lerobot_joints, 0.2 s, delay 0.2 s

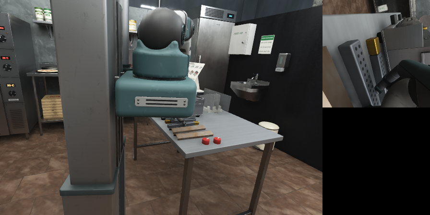R joints -70 74 96 -39 -50, 279 553 798, 56 18 -81, -30 95 0, 8, tips 16 30 124, 17 63 126, 7 44 67. Torso joints 774. Base. Camera 18 -460 1205, 11 95 -29, 99 -9 6
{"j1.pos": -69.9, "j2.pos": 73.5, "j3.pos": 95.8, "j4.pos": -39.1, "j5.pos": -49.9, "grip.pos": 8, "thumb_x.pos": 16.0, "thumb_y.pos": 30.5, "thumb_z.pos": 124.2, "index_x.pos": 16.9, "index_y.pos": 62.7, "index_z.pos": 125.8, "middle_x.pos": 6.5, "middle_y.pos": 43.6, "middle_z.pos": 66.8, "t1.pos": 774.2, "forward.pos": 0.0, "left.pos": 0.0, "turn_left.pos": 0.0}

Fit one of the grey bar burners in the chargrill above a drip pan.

{"j1.pos": -70.0, "j2.pos": 69.5, "j3.pos": 99.1, "j4.pos": -38.2, "j5.pos": -49.9, "grip.pos": 0, "thumb_x.pos": 18.3, "thumb_y.pos": 60.7, "thumb_z.pos": 111.6, "index_x.pos": 20.2, "index_y.pos": 33.5, "index_z.pos": 112.5, "middle_x.pos": 6.5, "middle_y.pos": 43.6, "middle_z.pos": 63.1, "t1.pos": 774.3, "forward.pos": 0.0, "left.pos": 0.0, "turn_left.pos": 0.0}
